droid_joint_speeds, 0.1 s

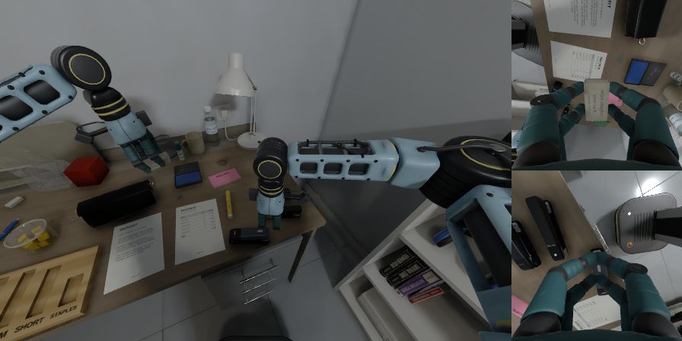R joints 99 24 -99 105 97 -86 -91, 407 -40 106, -2 -4 -100, -99 15 1, 0, tips 18 -6 130, 19 7 131, -19 6 131, -19 -7 131. L joints 110 58 -90 93 106 -98 -113, 497 274 253, 7 -14 -99, 87 49 -1, 29, tips 19 22 131, 19 -23 131, -19 -23 131, -19 22 131. Torso joints 586. Base. Head 0 42. Camera 137 1 543, 74 0 -67, 0 -100 0

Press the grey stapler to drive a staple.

[-0.06, 0.12, 0.02, 0.10, -0.07, 0.09, -0.30, 1.00, 0.000, 0.000, 0.000, 0.000, 0.000, 0.000, 0.000, 0.000, 0.000, 0.000, 0.000, 0.000, 0.00, 0.00, 0.00, 0.00, 0.00, 0.00, 0.00, 0.87, 0.000, 0.000, 0.000, 0.000, 0.000, 0.000, 0.000, 0.000, 0.000, 0.000, 0.000, 0.000, 0.000, 0.000, 0.000, 0.00, 0.00, 0.00]
